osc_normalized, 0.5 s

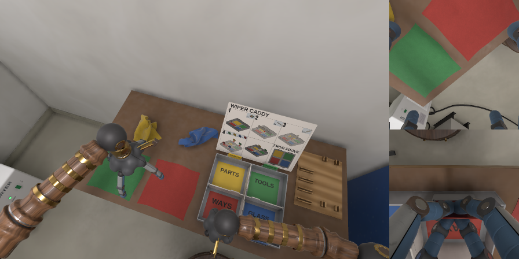R 401 150 95, 1 0 -100, 69 72 1, 2, tips 0 -11 177, 10 -1 177, -1 11 178, -10 1 178. L 486 537 278, 0 0 -100, 2 -100 0, 195, tips 0 110 179, 110 0 179, 0 -110 179, -110 0 179. Base. Camera 315 229 1090, 45 15 -88, 32 -95 0

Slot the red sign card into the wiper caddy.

[0.001, 0.001, -0.063, 0.000, 0.000, 0.000, 1.00, 0.000, 0.000, 0.000, 0.006, 0.007, 0.006, 0.000, 0.000, 0.000, 0.000, 0.000, 0.000, 0.000, 0.000, 0.000, 0.000, 0.000, 0.000, -1.00, 0.000, 0.000, 0.000, 0.000, 0.000, 0.000, 0.000, 0.000, 0.000, 0.000, 0.000, 0.000, 0.000, 0.000, 0.000]
